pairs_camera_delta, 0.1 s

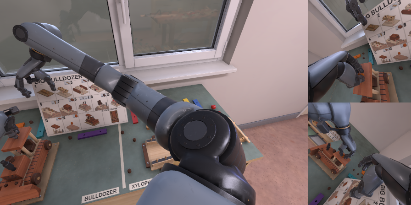R -458 -49 575, -1 74 67, -92 26 -30, 72, tips 17 3 124, 28 91 125, 6 91 124, -13 40 67. L -535 120 546, 0 74 68, 69 49 -54, 6, tips 17 -35 123, 24 -56 124, 6 -59 124, -13 -42 57. Base. Head -58 42. Camera 638, 0 -74 -67

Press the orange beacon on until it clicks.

R: position x=-2 y=+0 z=+2 rotation rx=-0.1 ry=+0.1 rz=-0.1 grip=+1 thumb thumb_x=+0 thumb_y=+0 thumb_z=+0 index index_x=+0 index_y=+0 index_z=+0 middle middle_x=+0 middle_y=+0 middle_z=+0 ring ring_x=+0 ring_y=+0 ring_z=+0 | L: position x=+0 y=+12 z=+11 rotation rx=-0.4 ry=+0.2 rz=-0.3 grip=-6 thumb thumb_x=+3 thumb_y=-23 thumb_z=-9 index index_x=-1 index_y=+11 index_z=-4 middle middle_x=+0 middle_y=+13 middle_z=-6 ring ring_x=+0 ring_y=-1 ring_z=-1 | base forward=+0 left=+0 turn_left=+0.0
